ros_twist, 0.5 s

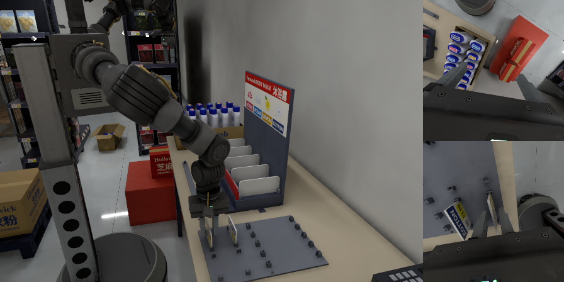R 296 -597 39, -1 0 -100, -98 21 1, 24. L 494 343 449, 0 0 -100, 0 100 0, 110. Base. Camera 25 -1207 607, 39 84 -38, 90 -43 -1

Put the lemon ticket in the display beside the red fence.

right_twist: {linear: {x: 0.000, y: -0.001, z: 0.001}, angular: {x: 0.00, y: 0.00, z: 0.00}}
right_gripper: {position: 0.000}
left_twist: {linear: {x: 0.000, y: 0.000, z: 0.000}, angular: {x: 0.00, y: 0.00, z: 0.00}}
left_gripper: {position: 0.110}
cmd_vel: {linear: {x: 0.000, y: 0.000}, angular: {z: 0.000}}
